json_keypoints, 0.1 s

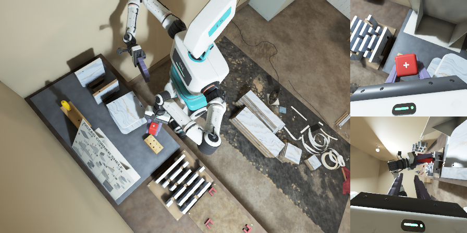R 339 -23 365, 2 100 0, -1 0 -100, 40. L 417 233 226, 30 32 -90, 73 -68 0, 42. Base. Camera 603 461 1317, -30 -22 -93, -88 44 18
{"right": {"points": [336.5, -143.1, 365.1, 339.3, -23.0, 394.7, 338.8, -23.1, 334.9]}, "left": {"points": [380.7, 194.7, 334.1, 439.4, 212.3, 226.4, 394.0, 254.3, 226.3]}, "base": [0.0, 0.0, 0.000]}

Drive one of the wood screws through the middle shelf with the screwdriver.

{"right": {"points": [336.4, -143.0, 365.0, 339.3, -22.9, 394.6, 338.8, -23.0, 334.8]}, "left": {"points": [378.6, 194.3, 328.5, 433.2, 215.1, 220.5, 395.0, 250.0, 220.3]}}
